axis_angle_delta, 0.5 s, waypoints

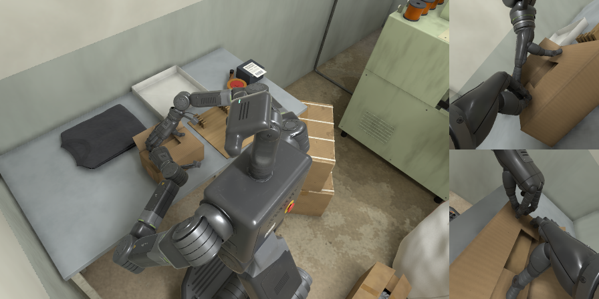R 512 -129 901, 0 0 -100, 15 99 0, 96, tips 16 -37 106, 21 130 107, 4 129 109, -13 131 105, -30 124 84. L 469 -42 918, 47 -7 -88, -80 38 -46, 0, tips 15 -45 122, 25 -49 125, 5 -50 125, -10 -43 57, -22 -42 52. Base. Camera -232 467 2049, 37 -51 -78, -77 -63 5

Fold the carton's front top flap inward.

right position: 4.6 -4.0 7.0; rotation: -0.36 0.90 -0.25 0.1; thumb: -0.1 0.0 0.0; index: 0.0 0.0 0.0; middle: 0.0 0.2 -0.1; ring: 0.0 0.0 0.0; little: 0.0 0.0 -0.1
left position: 0.0 0.1 -0.3; rotation: 0.78 0.46 0.41 0.2; thumb: 0.1 -0.7 -0.3; index: -0.2 0.5 -0.2; middle: 0.0 0.4 -0.2; ring: 0.0 0.0 0.0; little: 0.0 0.0 -0.1
base: -0.1 0.0 0.0
